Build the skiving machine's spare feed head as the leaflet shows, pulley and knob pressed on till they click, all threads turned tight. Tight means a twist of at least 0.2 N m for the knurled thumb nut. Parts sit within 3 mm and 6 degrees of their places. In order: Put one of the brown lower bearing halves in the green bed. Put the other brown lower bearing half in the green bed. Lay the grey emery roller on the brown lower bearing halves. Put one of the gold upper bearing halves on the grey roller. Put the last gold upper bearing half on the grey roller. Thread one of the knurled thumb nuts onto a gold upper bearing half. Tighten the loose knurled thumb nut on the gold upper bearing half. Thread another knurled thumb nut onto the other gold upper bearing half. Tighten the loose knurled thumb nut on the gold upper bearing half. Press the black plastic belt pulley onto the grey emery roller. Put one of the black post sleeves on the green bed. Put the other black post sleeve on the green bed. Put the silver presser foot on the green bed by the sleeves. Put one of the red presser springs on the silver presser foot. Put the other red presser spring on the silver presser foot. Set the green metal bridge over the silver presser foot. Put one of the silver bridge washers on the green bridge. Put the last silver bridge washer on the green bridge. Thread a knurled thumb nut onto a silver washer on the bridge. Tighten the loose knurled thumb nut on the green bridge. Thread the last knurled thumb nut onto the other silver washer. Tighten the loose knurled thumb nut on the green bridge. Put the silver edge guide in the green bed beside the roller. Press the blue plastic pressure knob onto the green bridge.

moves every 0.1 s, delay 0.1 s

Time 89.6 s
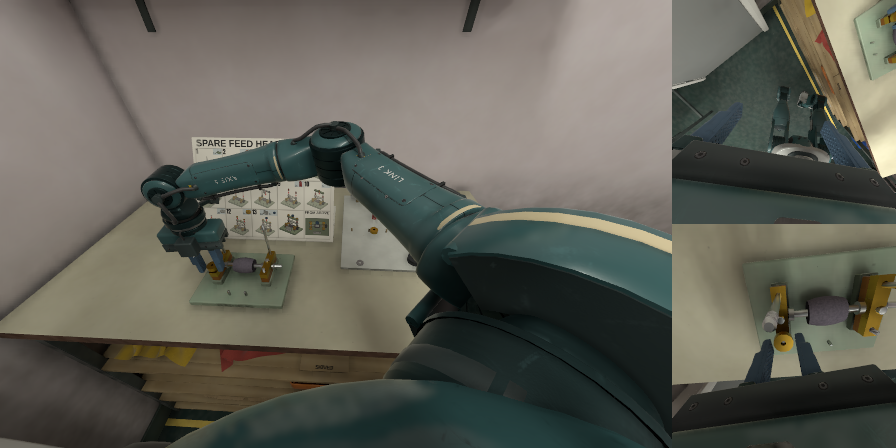C540 R426604331500600498595501530031e500537337 L419543249500600501573499568110e386502183 E458540

R502500501500446500500
R501500501500450501500
R501500501500469501500
R500500501500493500469
R499500500500521500500
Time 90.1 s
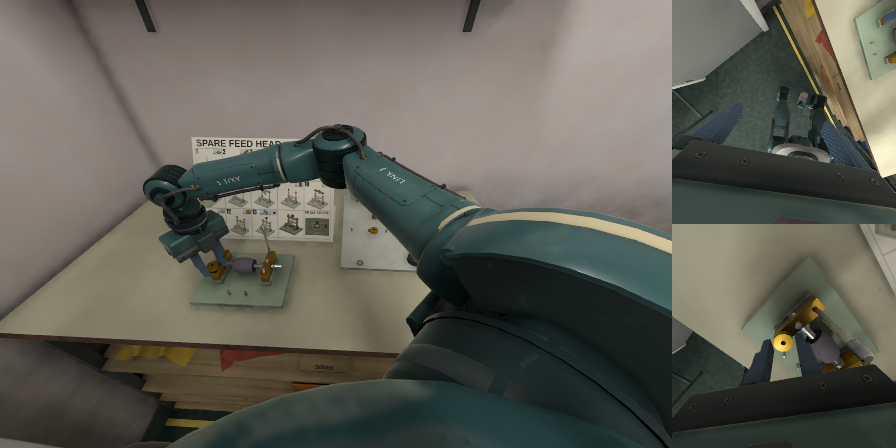C540 R427604332500600498556502583030e501538338 L419543249500600501573499568110e386502183 E458540

R499501498500544499500
R499500499500553499500e496494498
R498500499500555499500
R498500499500554499500
R498500500500555499500
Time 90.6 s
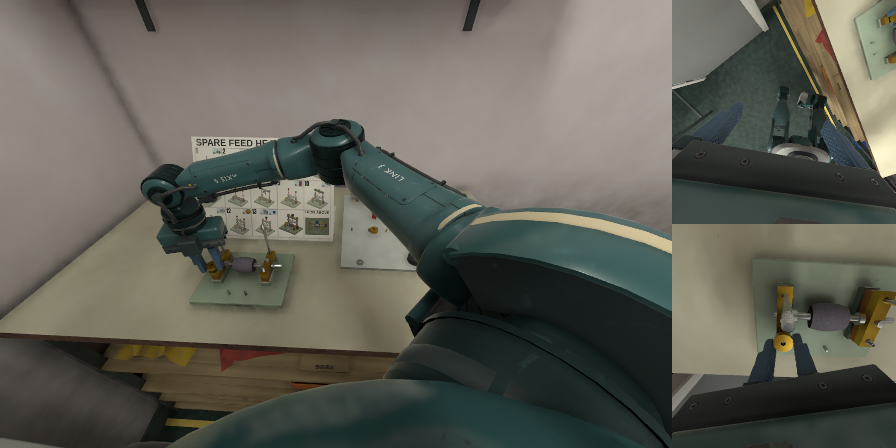C540 R426604331500600498600500503024e500535337 L419543249500600501573499568110e386502183 E458540

R498500500500555499500
R498500500500554499500
R498500501500555498500
R499500501499551498500
R499500500499532499500
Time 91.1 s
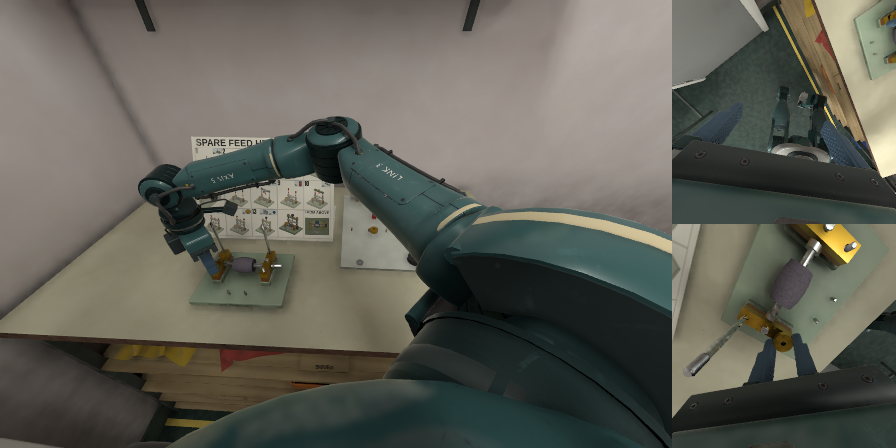C540 R425604332500600498554498416024e499534336 L419543249500600501573499568110e386502183 E458540

R500500500499507500510
R500500499499478500506
R501501499500456500500
R501500499500447501500
R502500499500445501500
